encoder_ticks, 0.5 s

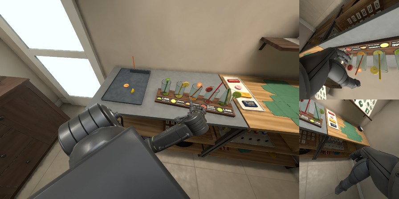R joints 34 121 -27 129 100 -48 29, 384 -392 1210, 0 0 -100, 100 0 0, 81, tips 13 -10 103, 18 89 104, 3 90 105, -11 90 102, -24 88 86. L joints 8 0 -25 122 -36 -80 -101, 515 171 1055, 72 70 0, -43 44 79, 59, tips 13 -3 105, 20 -74 105, 5 -75 105, -8 -34 55, -18 -32 50. Torso joints 818. Base. Head 50 48. Camera 98 54 1487, 43 51 -74, 76 -64 0
2434,3427,1740,3517,3182,1497,2373,81,13,-10,103,18,89,104,3,90,105,-11,90,102,-24,88,86,2137,2046,1769,3438,1640,1135,899,59,13,-3,105,20,-74,105,5,-75,105,-8,-34,55,-18,-32,50,818,0,0,2048,2615,2595

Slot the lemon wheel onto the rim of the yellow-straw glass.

2437,3426,1734,3514,3184,1499,2366,81,13,-10,103,18,89,104,3,90,105,-11,90,102,-24,88,86,2138,2044,1766,3436,1636,1134,899,59,13,-3,105,20,-75,105,5,-75,105,-8,-34,55,-17,-32,50,818,1,1,2048,2615,2595
